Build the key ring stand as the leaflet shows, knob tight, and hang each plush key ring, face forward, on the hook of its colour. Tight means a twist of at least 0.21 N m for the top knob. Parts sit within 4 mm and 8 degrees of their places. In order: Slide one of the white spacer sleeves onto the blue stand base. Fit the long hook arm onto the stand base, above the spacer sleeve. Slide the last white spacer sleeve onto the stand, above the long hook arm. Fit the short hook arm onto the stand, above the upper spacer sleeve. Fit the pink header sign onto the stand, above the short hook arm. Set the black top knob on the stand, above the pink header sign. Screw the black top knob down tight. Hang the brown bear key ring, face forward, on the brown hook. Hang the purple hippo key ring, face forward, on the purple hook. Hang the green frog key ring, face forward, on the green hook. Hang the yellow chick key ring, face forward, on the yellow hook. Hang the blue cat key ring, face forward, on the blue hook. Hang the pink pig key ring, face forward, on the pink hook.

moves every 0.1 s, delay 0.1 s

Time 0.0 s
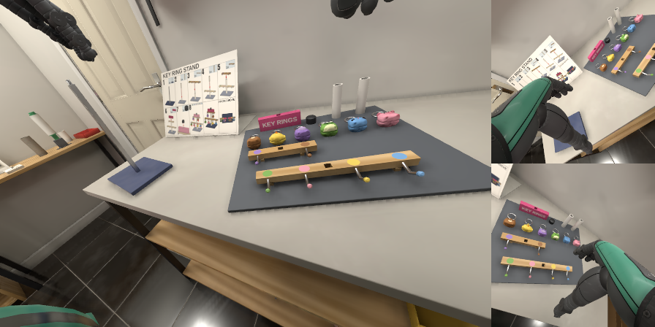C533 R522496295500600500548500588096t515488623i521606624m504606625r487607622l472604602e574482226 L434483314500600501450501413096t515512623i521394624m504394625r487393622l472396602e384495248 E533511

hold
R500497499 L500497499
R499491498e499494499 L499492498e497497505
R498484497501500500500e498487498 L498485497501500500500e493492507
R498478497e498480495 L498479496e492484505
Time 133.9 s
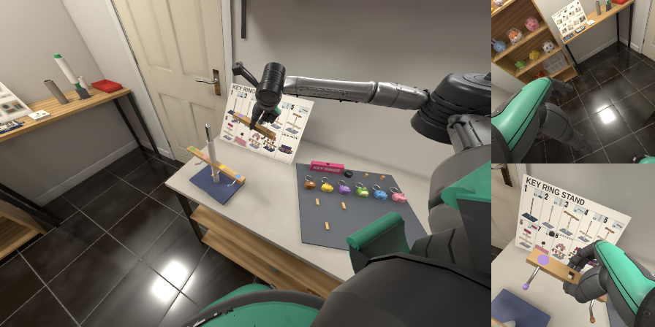C546 R505574378467593513553506585020t515528624i523563625m505563625r490543556l478542551e587528317 L372524232510598518587500450096t515512623i521394624m504394625r487393622l472396602e418518143 E475543

R454463494499509498500e450480521
R451470485498506494500e445479518
R451477478497503491500e442481512
R457486474496500490500
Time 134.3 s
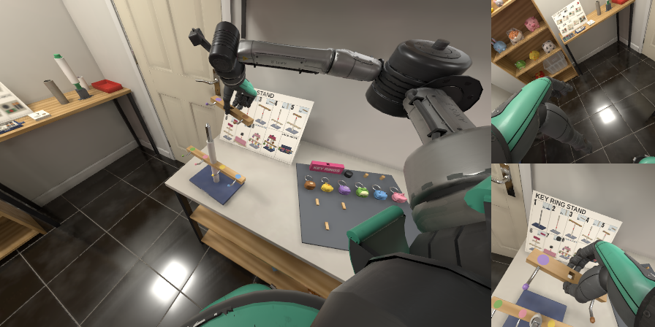C546 R487562374474596514561505579020t515528624i523563625m505563625r490543556l478542551e570522324 L372524232510598517587500450096t515512623i521394624m504394625r487393622l472396602e418518143 E475543

R465494475497499490500
R475497480497498492500e467488499 L501499500
R484499486498498494500e476486497
R492499492e488492498
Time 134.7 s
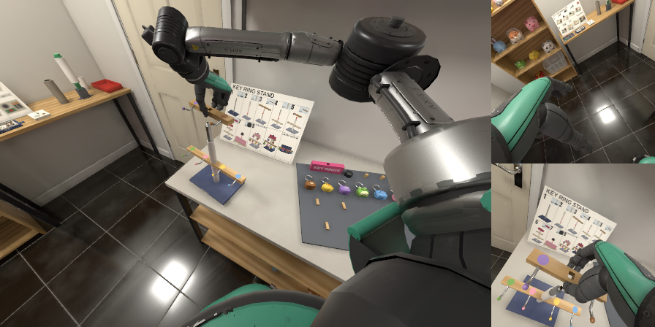C546 R473560363488599509560500580020t515528624i523563625m505563625r490543556l478542551e549515325 L372524232510598518587500450096t515512623i521394624m504394625r487393622l472396602e418518143 E475543

Re498497499
hold
hold
R499504499500498500500
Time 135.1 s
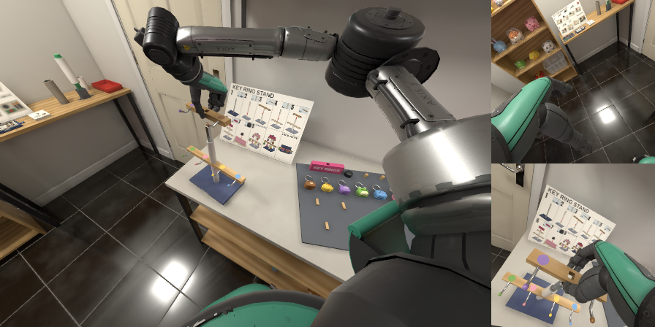C546 R472560362489599509560500580020t515528624i523563625m505563625r490543556l478542551e548514324 L372524232510598518587500450096t515512623i521394624m504394625r487393622l472396602e418518143 E475543

R498508497
R499509497500498500500
R499509498
R500509499500499500500
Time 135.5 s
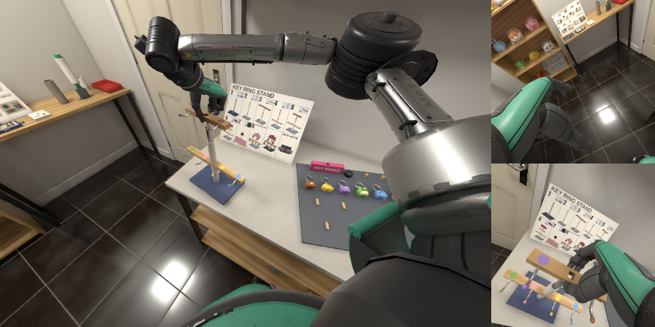C546 R472563361488599509557500582020t515528624i523563625m505563625r490543556l478542551e548515325 L372524232510598518587500450096t515512623i521394624m504394625r487393622l472396602e418518143 E475543

R500508500
R500507500
R500507500
R500508500
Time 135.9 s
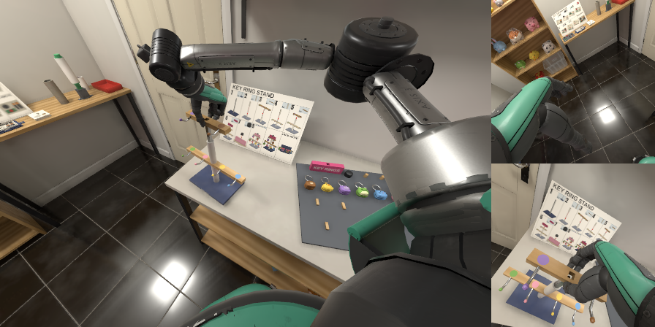C546 R472566361488599508557500582020t515528624i523563625m505563625r490543556l478542551e548516325 L372524232510598518587500450096t515512623i521394624m504394625r487393622l472396602e418518143 E475543

R500508500
R500507500
R500506500
R501504500
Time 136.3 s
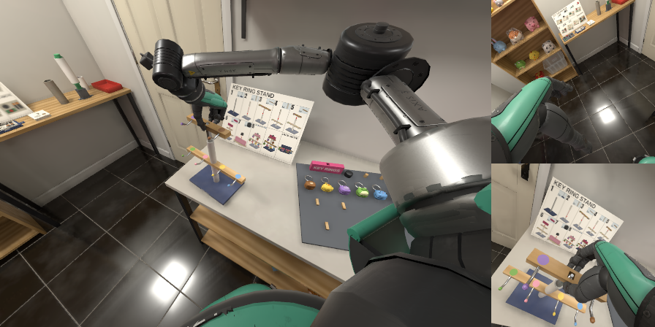C546 R472570361488599508557500582020t515528624i523563625m505563625r490543556l478542551e548518325 L372524232510598518587500450096t515512623i521394624m504394625r487393622l472396602e418518143 E475543

hold
Rt501528490
hold
hold
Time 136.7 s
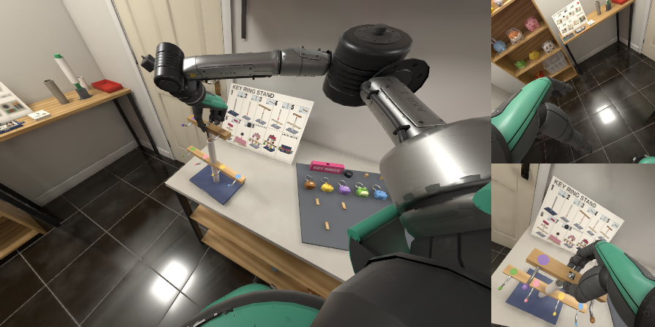C546 R472571361488599508557500582020t515528624i523563625m505563625r490543556l478542551e548518325 L372524232510598518587500450096t515512623i521394624m504394625r487393622l472396602e418518143 E475543

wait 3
R501499500
hold
hold
R501506500
R502512500499499500500
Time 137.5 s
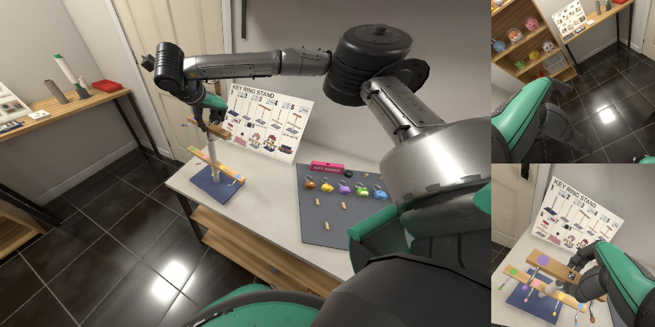C546 R472571361488599508557500582020t514528624i523563625m505563625r490543556l478542551e548519326 L372524232510598518587500450096t515512623i521394624m504394625r487393622l472396602e418518143 E475543

R502519500
R501522500
R501520500
R501516500
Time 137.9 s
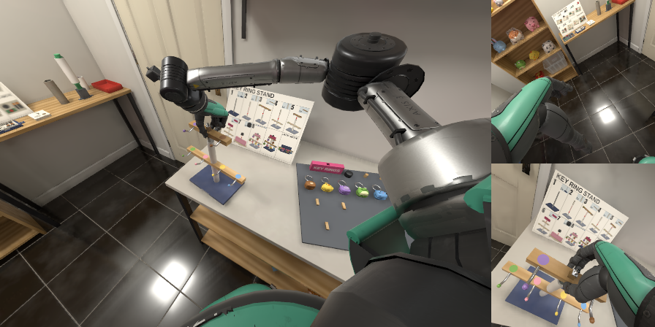C546 R472578361488599507556500583020t515528624i523563625m505563625r490543556l478542551e548522326 L372524232510598518587500450096t515512623i521394624m504394625r487393622l472396602e418518143 E475543

R501512500
R501510500
R501506500
hold
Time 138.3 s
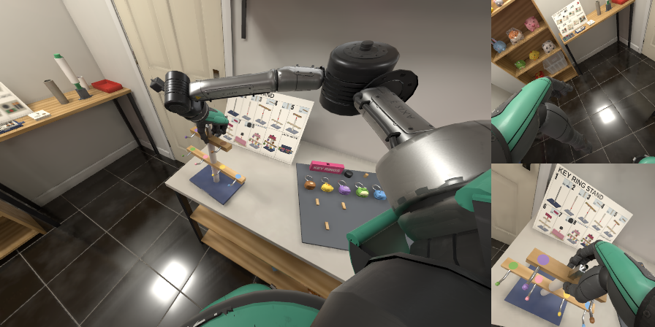C546 R472583361488599508556500583020t515528624i523563625m505563625r490543556l478542551e548524326 L372524232510598518587500450096t515512623i521394624m504394625r487393622l472396602e418518143 E475543

hold
R501502500t500515496i499493498m500493498
Rt499500500i500499500m500499500
Rt500499500i500501500m500501500
Rt500499500i500502500m500502500
Rt500499500i500502500m500502500
Rt500498500i500503500m500503500
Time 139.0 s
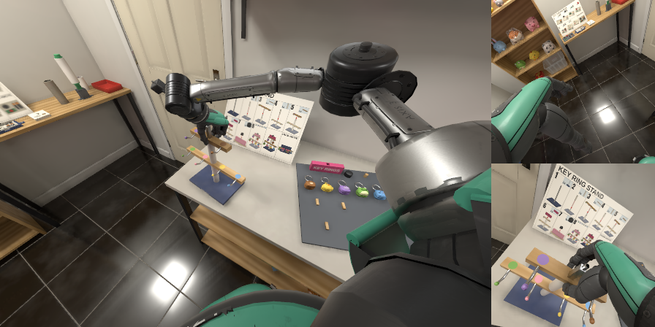C546 R472583361488599507556501583025t515525625i523565625m506565625r490543556l478542551e548524326 L372524232510598518587500450096t515512623i521394624m504394625r487393622l472396602e418518143 E475543

Rt500493500i500508500m500509500r500498504l501498502
Rt500492500i500509500m500509500r500499503l500499503
Rt500495500i501507500r500498507l501498505
Rm501503500r500500504l500499503
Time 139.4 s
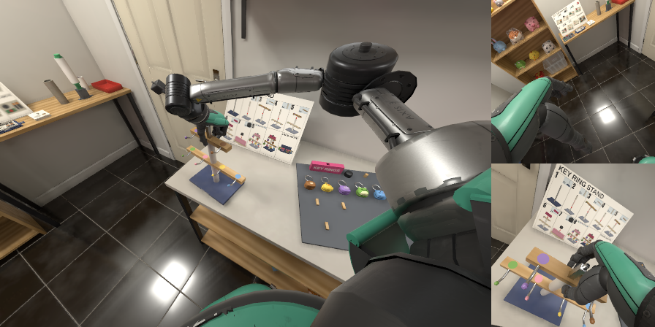C546 R472583361488599507556500583040t515519625i523573625m506573625r490542559l478541553e548524326 L372524232510598518587500450096t515512623i521394624m504394625r487393622l472396602e418518143 E475543

Rr500500504
Rr500500502l500500502
R501494499r500500502
R503483499
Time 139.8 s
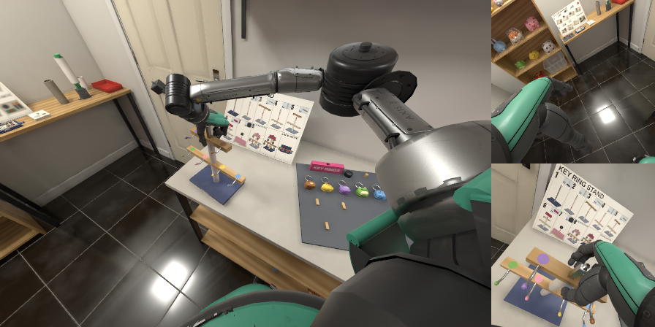C546 R472583361488599507556500583042t515518625i524575625m507575625r490541563l478540557e548523326 L372524232510598518587500450096t515512623i521394624m504394625r487393622l472396602e418518143 E475543

R509477499498499502500r500500502l500500502
R518477500495498504500r500499501
R533483503490497507500r500499501
R550492506484495511500r500499501
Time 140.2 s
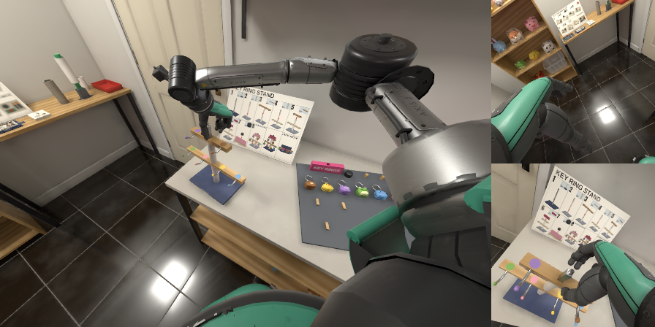C546 R478574361484599502554507584042t515518625i524575625m507575625r490541565l478540559e560521326 L372524232510598518587500450096t515512623i521394624m504394625r487393622l472396602e418518143 E475543

R560502510484495512500l501499501
R561510514488496509500
R557515516492497505500
R554519517
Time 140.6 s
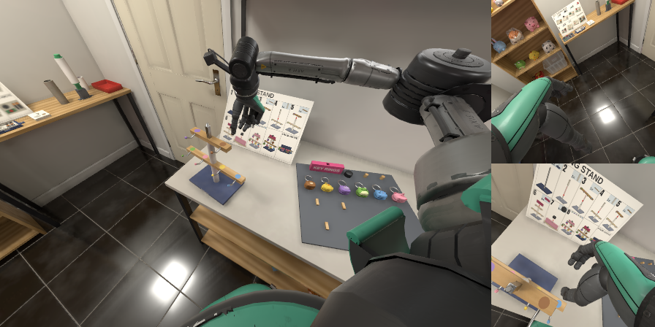C546 R502576365471594481546531583042t515518625i524575625m507575625r490540566l479539560e585526318 L372524232510598518586500450096t515512623i521394624m504394625r487393622l472396602e417518143 E475543

R552523519500499499500
R551525520502500497500
R551527520503500496500
R551527520504500496500
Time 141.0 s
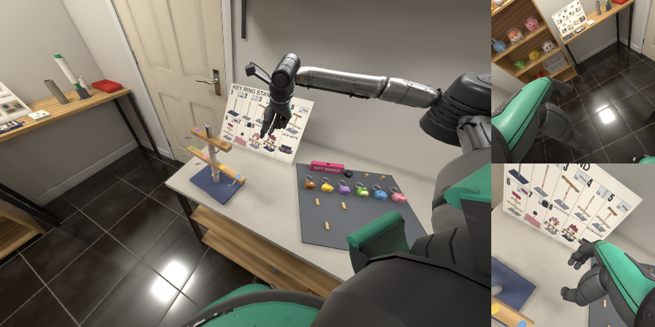C546 R522584373472594480545531583042t515518625i524575625m507575625r490540566l479539560e595530312 L372524232510598518587500450096t515512623i521394624m504394625r487393622l472396602e418518143 E475543

R551527518505499496500
R551527515505498495500
R552527512505497495500
R553526509505495495500
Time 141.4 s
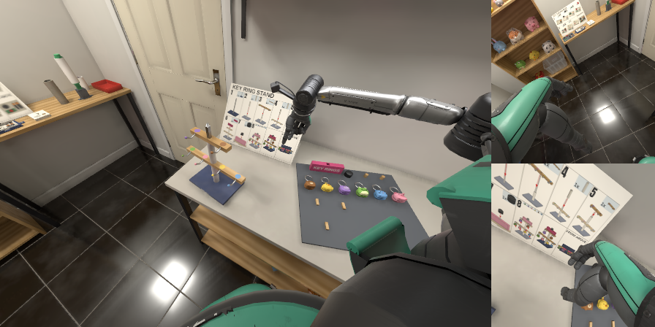C546 R547598382479597486545522586042t515518625i524575625m507575625r490540566l479539560e605534303 L372524232510598518587500450096t515512623i521394624m504394625r487393622l472396602e418518143 E475543

R554526505505493495500
R554525502505491494500
R554524500506490494500
R553524497506489494500
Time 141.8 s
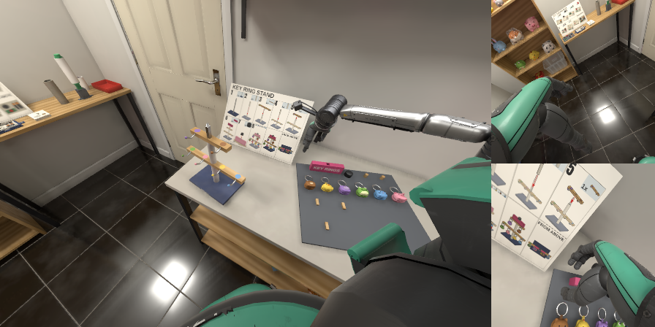C546 R571609385488599492536512593042t515518625i524575625m507575625r490540566l479539560e612536293 L372524232510598518587500450096t515512623i521394624m504394625r487393622l472396602e418518143 E475543

R551522494505488494500
R545518493504489494500
R535514494503491496500
R525511495502493497500
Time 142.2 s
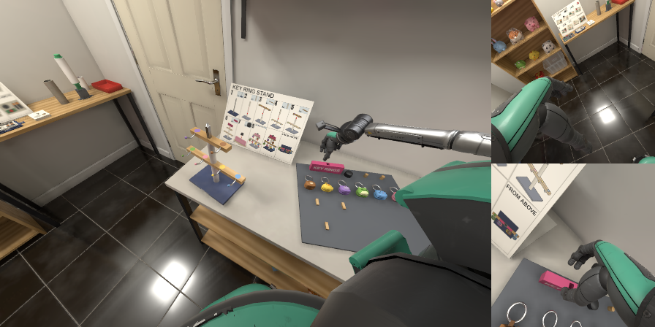C546 R592618383498600497520503598042t515518625i524575625m507575625r490540566l479539560e617535286 L372524232510598518587500450096t515512623i521394624m504394625r487393622l472396602e418518143 E475543

R515506497502496498500
hold
hold
hold
